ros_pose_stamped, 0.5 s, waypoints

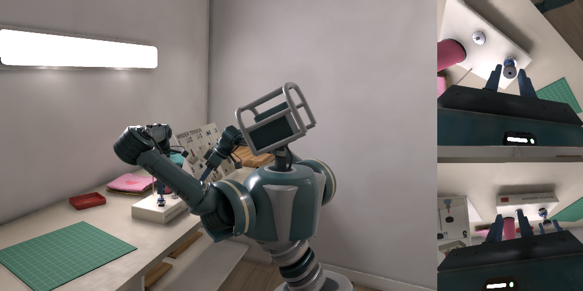R 367 43 133, 42 33 -85, -62 78 0, 31. L 400 210 118, 1 0 -100, -75 66 0, 35. Base. Camera -648 864 553, 73 -65 -21, -66 -75 3
right_pose: {position: {x: 0.3670, y: 0.0434, z: 0.1330}, orientation: {x: -0.317, y: 0.908, z: 0.089, w: 0.261}}
right_gripper: {position: 0.0306}
left_pose: {position: {x: 0.4000, y: 0.2097, z: 0.1177}, orientation: {x: -0.411, y: 0.912, z: 0.000, w: 0.003}}
left_gripper: {position: 0.0354}
base: {forward: 0.0000, left: 0.0000, turn_left: 0.000}

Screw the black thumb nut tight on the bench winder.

right_pose: {position: {x: 0.3673, y: 0.0438, z: 0.1332}, orientation: {x: -0.317, y: 0.908, z: 0.089, w: 0.261}}
left_pose: {position: {x: 0.4001, y: 0.2102, z: 0.1171}, orientation: {x: -0.783, y: 0.621, z: 0.000, w: -0.001}}
